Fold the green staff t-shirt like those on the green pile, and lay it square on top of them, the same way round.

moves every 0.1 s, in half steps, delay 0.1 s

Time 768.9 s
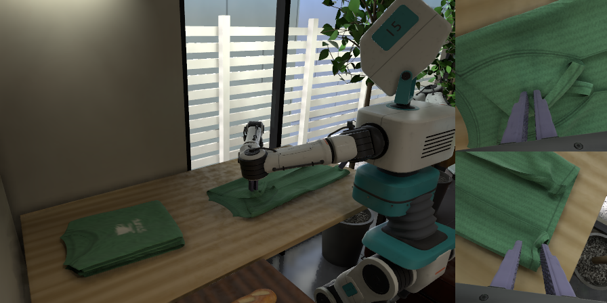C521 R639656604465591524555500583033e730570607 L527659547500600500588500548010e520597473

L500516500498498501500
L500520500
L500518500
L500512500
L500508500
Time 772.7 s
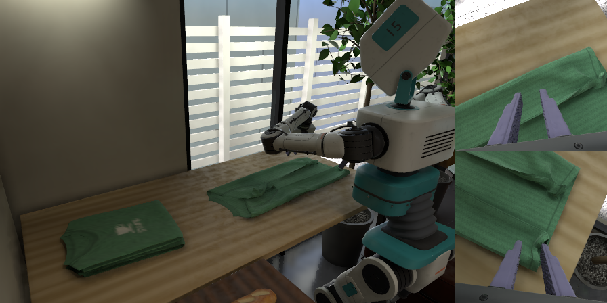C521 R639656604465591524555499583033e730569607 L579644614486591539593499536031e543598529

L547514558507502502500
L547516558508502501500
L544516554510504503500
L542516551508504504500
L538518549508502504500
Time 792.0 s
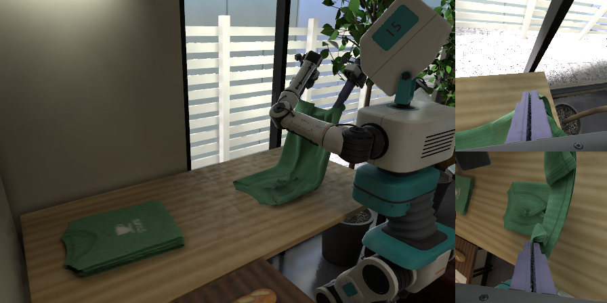C521 R617579587452585477565552556003e711564611 L582580630494575566582466546003e551576538

R470526477501500494500 L471526479495500494500
R464530472501500494500 L465530474492500493500
R463532471502500493500 L461532472491500492500
R461534469501500492500 L461532469491500492500
R460532468502500493500 L460534468491498492500
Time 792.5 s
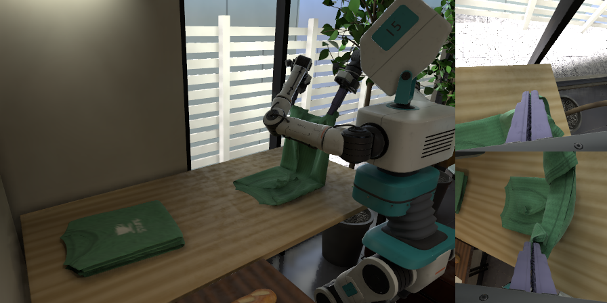C521 R609587580457588478567547557003e702563611 L574586624499578562580463547003e544581533

R459534466501498494500 L458534469491500492500
R457532467501500494500 L457532467493500490500
R456532466502500496500 L456532466494502492500
R455532464503500498500 L455532464494502492500
R454532462502500499500 L453532465496502491500
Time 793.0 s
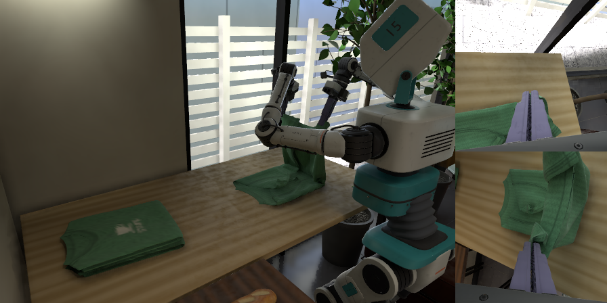C521 R597596571463591479570542558003e687562610 L562596615506582556577461550003e536589524

R454532462500500497500 L452532464496502491500
R451530462500500497500 L452532464494502492500
R454532462503500498500 L454534462495502494500e476516455
R455534464503502498500 L455536464495502494500
R456538466 L455538464494504492500
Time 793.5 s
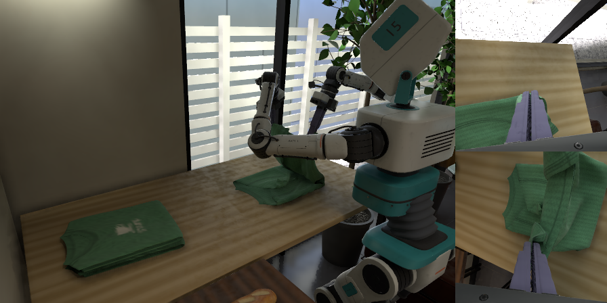C521 R584605560466592481571538559003e672562606 L549605605513584553575457550003e529596512

R457542467500500500500 L456540466496504491500
R460544468 L457544467498502491500
R459548466 L458550469498502491500
R458554469 L458554469498502491500
R460556470 L460558470498502491500
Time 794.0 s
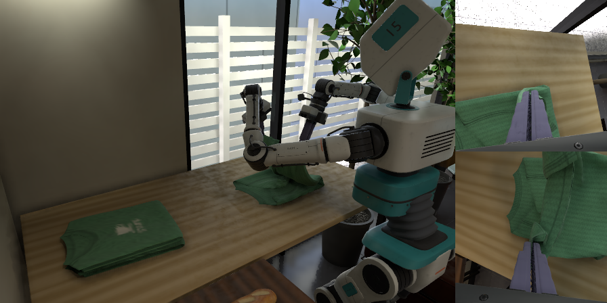C521 R572617551467593481571537559003e659566600 L537617595522584549573452549003e525602500

R463558471 L463558471498502491500
R465558471500500503500 L464560472498502491500
R468560474 L466560476500502493500
R473558478 L471558479501502492500
R475556481500502503500 L474558479500502493500
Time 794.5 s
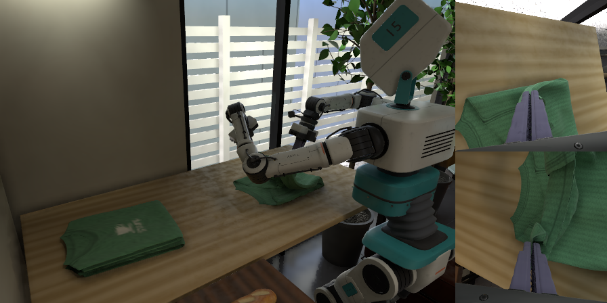C521 R562634543466592481571538559003e649574594 L527633588530582548570447548003e525609489

R478554484498500504500 L477554483500502493500
R482550486498500504500 L482550486501500494500
R484544489 L484546489501500494500
R488538491500500503500 L487540490499502496500
R491532492 L491532494499502496500
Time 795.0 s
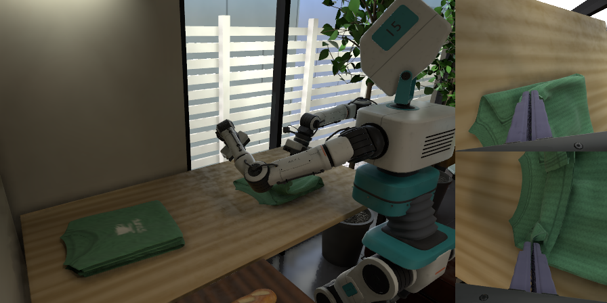C521 R556648539464591480570540558003e644582591 L521648583536580548567442547003e526614485

R494526495498500501500 L495526496500500497500
R496520498 L495520496500500497500
R497512500 L496512498
R499504498
hold
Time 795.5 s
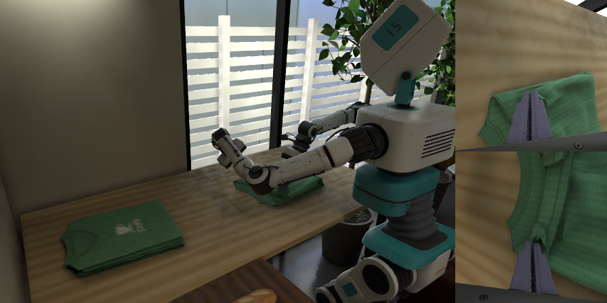C521 R554655537463591479570542558003e643586589 L519654582539579548565440546003e527616485

hold
hold
L499500498
R498502501 L500502497503500498500
R498506501 L500506497505500496500
R497508500500502500500 L498508497506500495500
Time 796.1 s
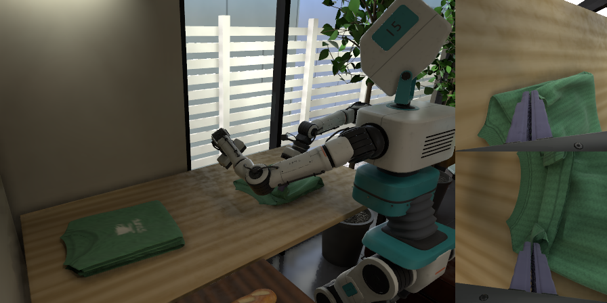C521 R554655537463591479570541558003e643586589 L519655582539578548565439546003e527616484

R496508498501502502500 L496508495507500492500
R496506498 L495508494508500491500
R496506498500500500514 L496506495508500494514
R496504498498500501505 L496504495506500495506
R495502496500500503515 L494504495503500498516
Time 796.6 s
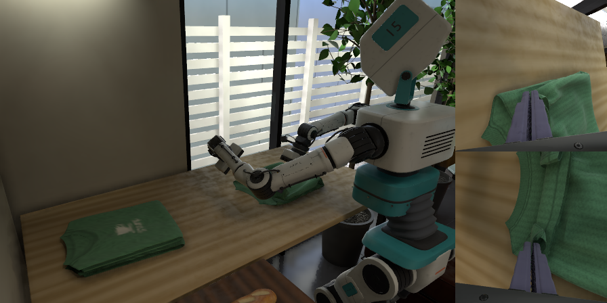C521 R553657537463591480570542558003e643587588 L518657580544572553561432541003e528619481

R492502496500502503500 L494502495502500499500
R492502493497502502520 L494502495503500498519
R494502495497500502500 L492502493
R492500496500500503500 L491500494
R490498493498500504500 L490498493
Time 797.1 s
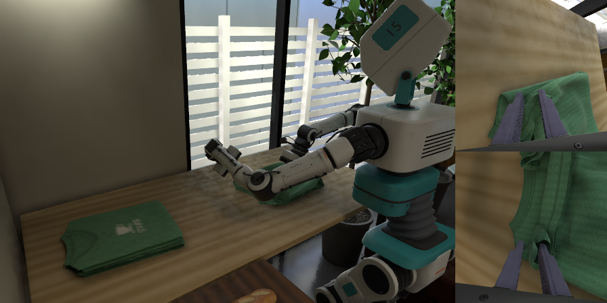C521 R552657536461589479569544557026e642588588 L516657579546570555560430539026e528619480

R487496490496500505503 L487498490497500502503
R486494488498500507500 L487496490495500504500
R487494487498500507500 L487492490495500504500
R489492489496500508500 L488490491495500504500
R491488492495500506500 L491490492494500505500
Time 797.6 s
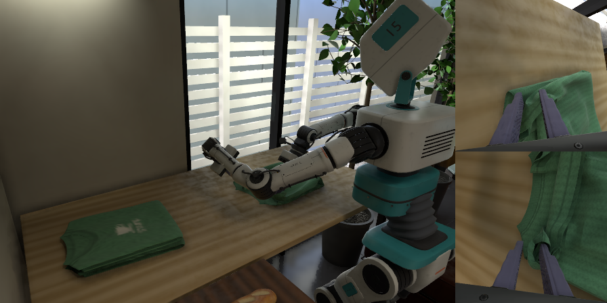C521 R548656533456587477567549556029e642589587 L513656576544572553561432541029e527617480

R496486498 L495488494492500509500
R500484500500500500500 L496482498490498513500
R501478502502500499500 L498476497487498515500
R501472502 L499472496485498517500
R502468503502500499500 L502470499487498515500
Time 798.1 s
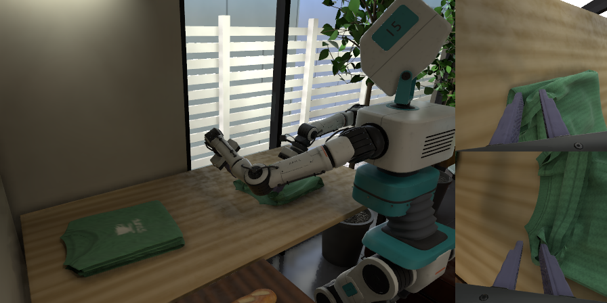C521 R547652532454585475566551555029e642588588 L511652575536581547567442547029e525613481

R505466504 L503468500488500514500e490472510
R505470504500500497500 L503468500490500513500e491474512
R504474502 L503472500493500510500
R504480502 L503480500495500506500
R502484503502500499500 L503484500495500504500
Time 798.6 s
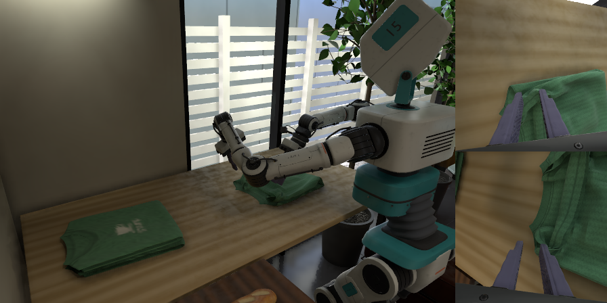C521 R548643533455586476567550555029e642583588 L512643575524589538573457554029e523607483

L501492502497500502500
R500498500
L500500500
hold
L502500499500500500503
R506498505 L506500498501506502500
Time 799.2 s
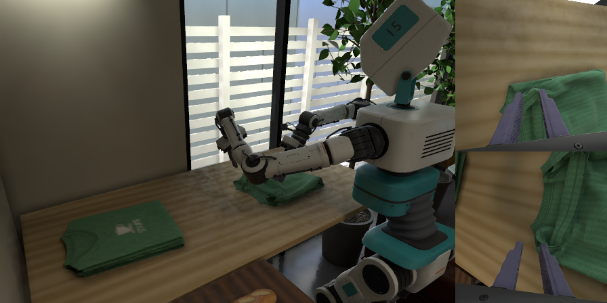C521 R549641533456587477567549556029e642582588 L512641575522591536574460555029e523606485

R516496511502500496503 L509500496502512503507
R526494518504500495500 L515500493504518505500
R531494521502498493504 L520502490505524506506
R538494526504498492500 L525502486506528508500
R541492527506500491500 L527504487507532510506
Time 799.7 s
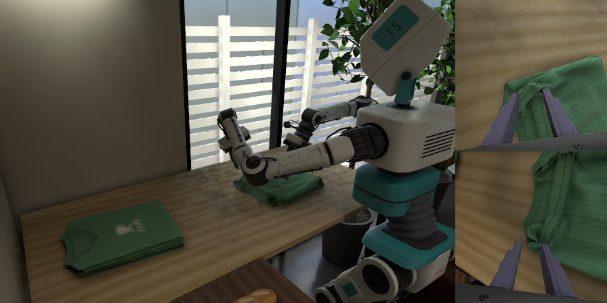C521 R555640538460589478568545557033e645580591 L516641573524590535583462541042e523607483

R542492528504500489500 L527504487507532510500
R542494528504500489503 L526504488506532508505
R541496527504500489500 L524506489506532508500
R539496528506500491500e521478514 L526506488507532510506
R539496528506500491500 L526506488507532510500
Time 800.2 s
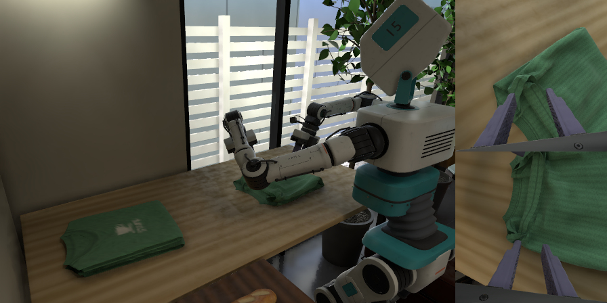C521 R566638545468593482572536559036e651576596 L523643569527590534594468510059e523608479

R539496528504500489503 L524506489506534508505
R538498526504500489500 L523508490506534508500
R537500525506500491500 L523510490506532508504
R538502526507500490500 L523508490506530508500
R535502526508500491504 L522508493506528508505
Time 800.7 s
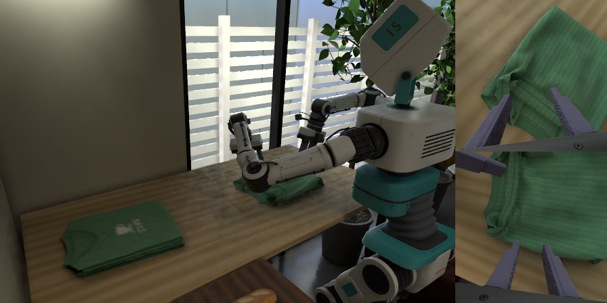C521 R577637553476596487575527561039e657572600 L530645566529591531595477478068e523609476

R533502527510500493500 L521512494508526507500
R533502527510500493500 L522514493508526507504
R532502526510500493500 L522514493508526507500
R532504526509500496503 L521516494506526505505
R532506526509500496500 L519518495506526505500
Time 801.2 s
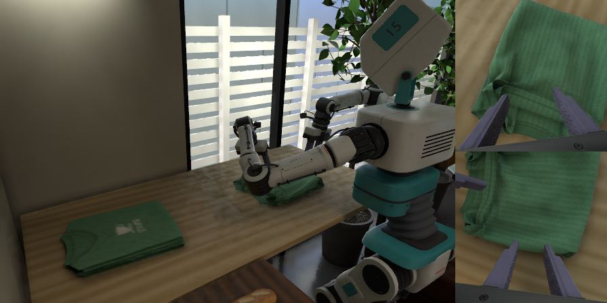C521 R586638560482598496576517563046e661569602 L536648564531590530587486453082e524610474

R532506526510502493500 L521520494506526505504
R531506524510502493500 L521522494508524507500
R528506524510500493500 L518522494508524507503
R527506522508500494500 L516520495505524506500
R525506519509500496503 L515520496505522506500
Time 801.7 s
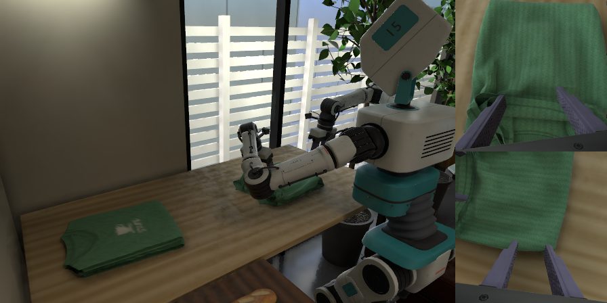C521 R595640567488599505577507563046e666566604 L542654563532590528574494433089e525613472

R521506517508500497500 L513518497505518504500
R517504515505502496500 L510514497504514502503
R513504510505502496500 L507510500502510503500
R508504507503500498500 L506508501502508503500
R504502502
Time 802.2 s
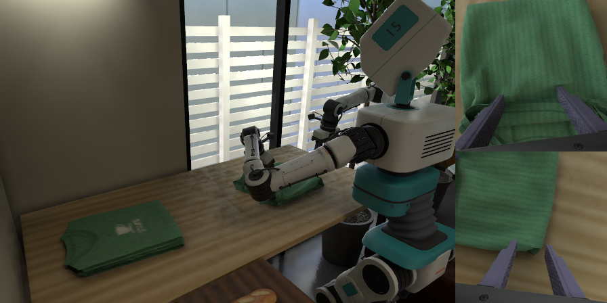C521 R600641571491599510578501563049e668565605 L544658562533591527563500423092e525614471

hold
R500500500
hold
L500500500
L500504500
L501510502
L501514502
L503514500
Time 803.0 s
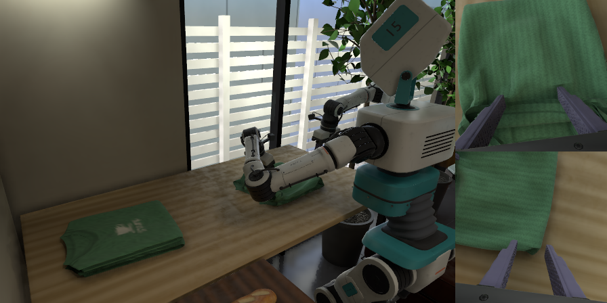C521 R600641571491599511578500563049e668565605 L545659563533591527563500422092e526615471

L503512500
L501512502
L500510500
L500508500
L499506498
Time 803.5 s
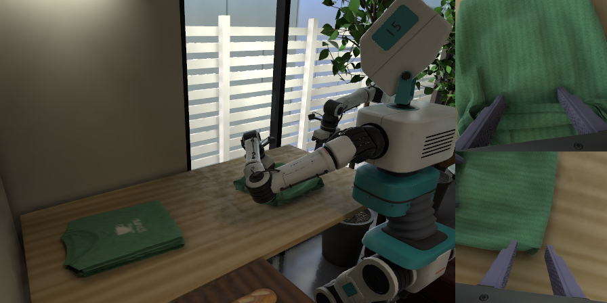C521 R600641571491599511578500563049e668565605 L545662563533591527563500422092e526616471

L495504496
L491504492
L487504490
L485504487
L483504485
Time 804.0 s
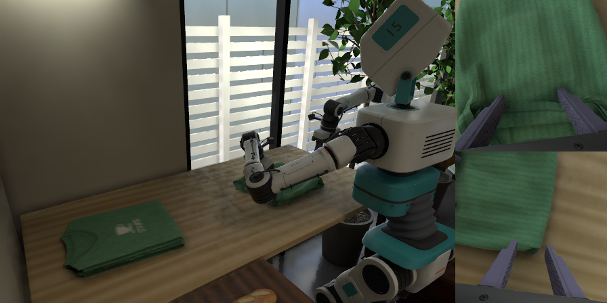C521 R600641571491599511578500563049e668565605 L544663562533590527562501422092e526615470

L483504485
L482504486
L483504488
L482504486497500500500
L482504486
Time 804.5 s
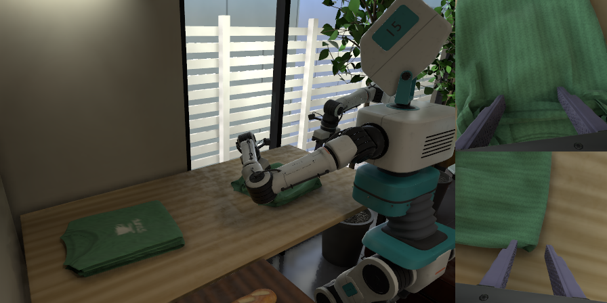C521 R600641571491599511578500563049e668565605 L540663559533590527562501422092e526614467

L483504485
L485504487
L483504485
L483504485
L482504486
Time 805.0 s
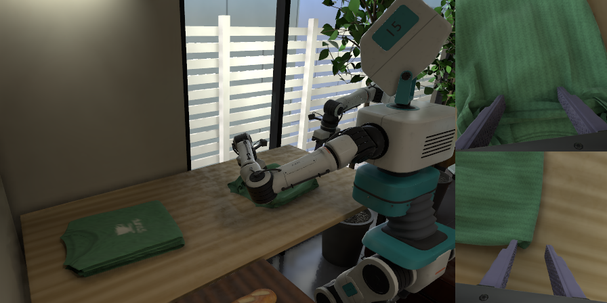C521 R600641571491599511578500563049e668565605 L536663556533590527562500421092e525612464

L483506488
L485506487
L485504487
L485504487
L489506489
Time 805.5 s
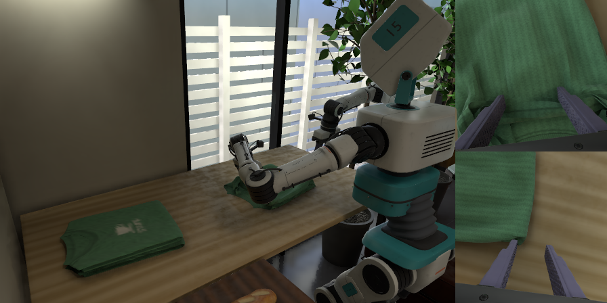C521 R600641571491599511578500563049e668565605 L532663553533590527562501421092e525611461

L491506492
hold
hold
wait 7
L496502495
L495498496
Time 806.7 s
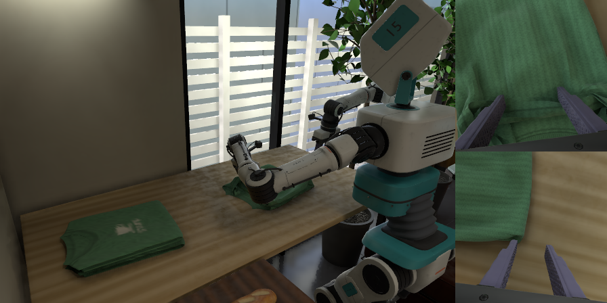C521 R600641571491599511578500563049e668565605 L531663551533590527562501421092e525610460

L494496495
L494494495497498500500
L492496493
L491498492
L490498490
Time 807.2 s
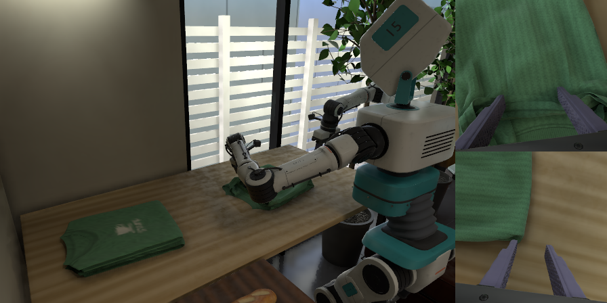C521 R600641571491599511578500563049e668565605 L529662550533591526563500422092e525609460

L487498490
L485498487
L483498485
L482500483
L483500485
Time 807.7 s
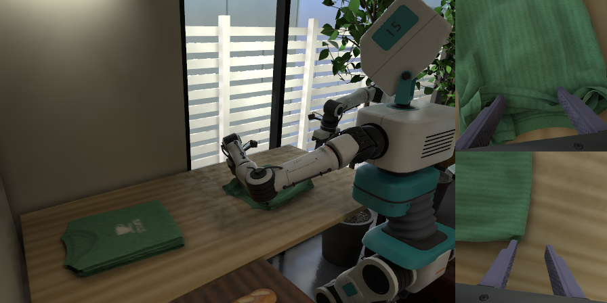C521 R600641571491599511578500563049e668565605 L525661546533591526563499422092e525607458

L483498485498500501500
L483498485497500502500
L483500485498500504500
L482500486498500504500
L483498485
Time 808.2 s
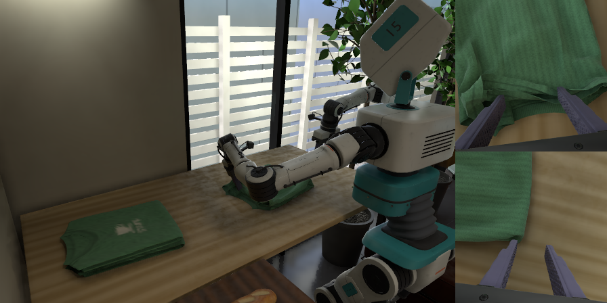C521 R600641571491599511578500563049e668565605 L521661542531592525563500422092e525605455

L483498485497500502500
L485498487
L486498488498500501500
L490500490498500501500
L494500495
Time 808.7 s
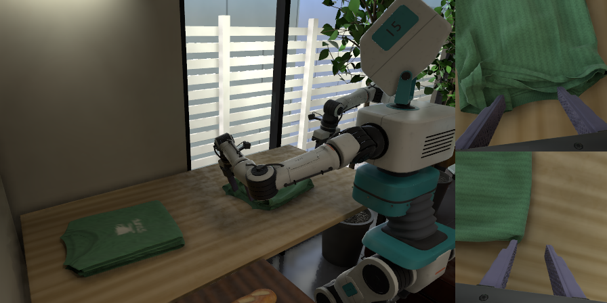C521 R600641571491599511578500563049e668565605 L516660539530593523563499422092e524603454

L498500497
L499500498
hold
hold
L500492500500504503500
R498500501 L500482503501508504497
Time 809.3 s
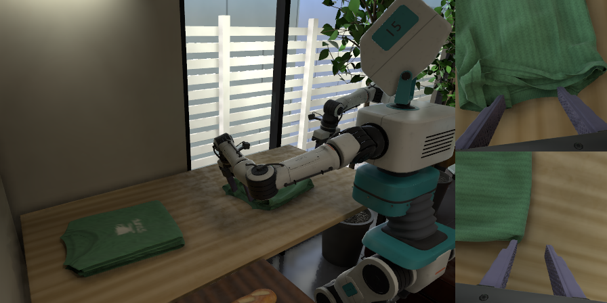C521 R600641571491599511578500563049e668565605 L516660538530593522563499422092e524603453

R497500502499500498500 L501472504502510506500
R496502501 L501466504502514506500
R494502499499502498500 L500460510503518508500
R494500499499502498500 L501458514503522510495
R496500501 L502462516503524510500
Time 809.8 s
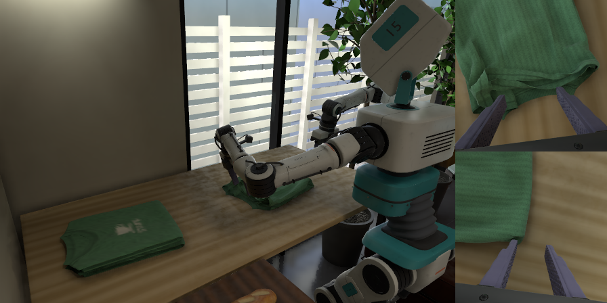C521 R599641571492599510578500562049e667565605 L516652539527594521553504415089e524602456

R496502501497500500500 L503468520503524510497
R496502501496500498500 L509474528503526510500
R494500502 L514478535500528510496
R494500502499502498500 L520482545500530510500
R496500501499502498500 L527482555501530512497e495494562
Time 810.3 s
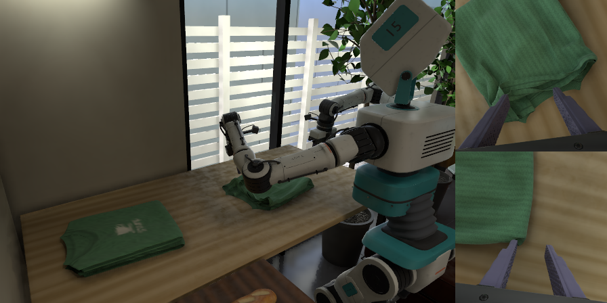C521 R598642571493599508579500562049e666566604 L518644546522596517530510405077e522604466

R496502501499502498500 L533482563501530512500e495482562
R494502502 L535484569501530512496e498480570
R493500500499500498500 L539488574503530510500e501478570
R494500499496500498500 L540488572503528510497e506484571
R496500501 L539490571501528512500e512484574
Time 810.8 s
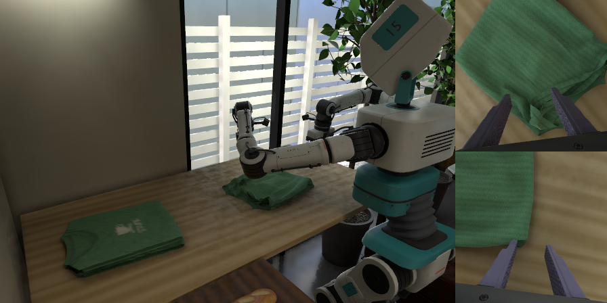C521 R596642572495600507579500561049e664567604 L527639564516598512499513401070e521600485

R494500502499502498500 L539492568501530512497e514478570
R493502500499502498500 L537496562503530510500e515482559
R494502499 L535498556502530509497e519488558
R496500501497500500500 L533500553500530507500e523490560
R494500502 L532502551499528506500
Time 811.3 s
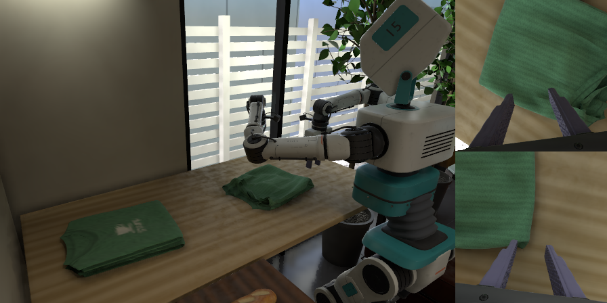C521 R594642572497600505580500560049e663568603 L537638582509599509470511405061e526595505

R494502502499502498500 L532504548498528507500
R494502499498502497503 L534504547498528507495
R496500501 L532504546498530504500
R494500502 L532506546498530504500
R494500502499500498500 L531508544498528507500
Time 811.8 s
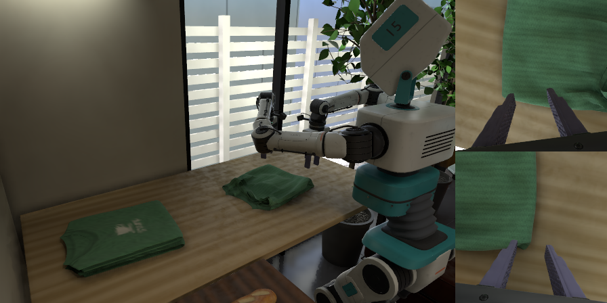C521 R593642572499600502581500559049e662568602 L546638595506600504444507417056e534592521

R496500501499502498500 L530508543499526506497
R494500499497502500500 L528510537499524506500
R494502499 L523510530499522506500
R496502501499500498500 L519508525498520504500
L519508521500516503500
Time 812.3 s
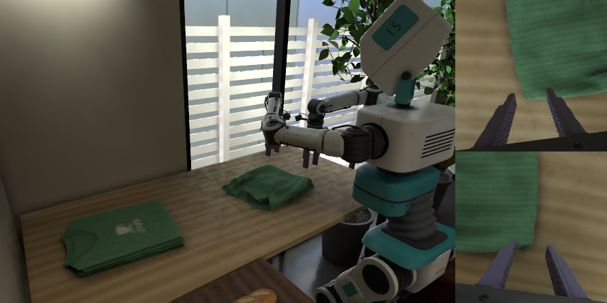C521 R591642572499600501581500558052e660569602 L554641606501600501425502434053e544590532

R498500501 L514508515500512503500
L509506511500508503500
hold
hold
L500500500
